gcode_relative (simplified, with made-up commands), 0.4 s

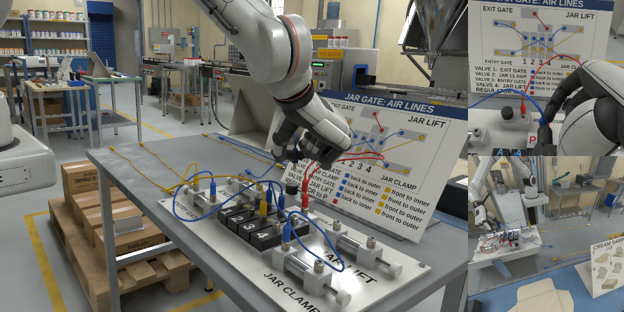R 557 -395 164, 14 47 -87, 93 -36 -4, 0, tips 25 53 154, 28 81 156, 9 64 89, -14 61 79, -31 60 72. Base. Camera -2 -849 390, 63 72 -29, 76 -65 2

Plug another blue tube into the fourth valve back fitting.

G91 G1 X-20.4 Y-30.1 Z-47.5 A3.3 B-4.5 C-6.4 S0.0
